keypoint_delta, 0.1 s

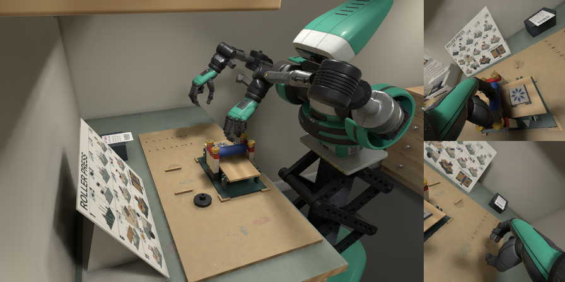R -33 430 1139, 0 100 0, -94 0 -35, 32, tips 15 24 124, 24 71 125, 6 71 125, -10 41 66, -21 39 59. L 88 468 907, 1 100 0, 79 0 61, 22, tips 19 -33 123, 24 -69 126, 7 -69 125, -10 -40 66, -21 -40 59. Base. Camera 1415, 0 47 88, 100 -1 0

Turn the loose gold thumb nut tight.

R500500500t500500500i500500500m499501500l500500500 L510500507503501504494501497t500507502i500500500m500500500r500500500l500500500 B500500500
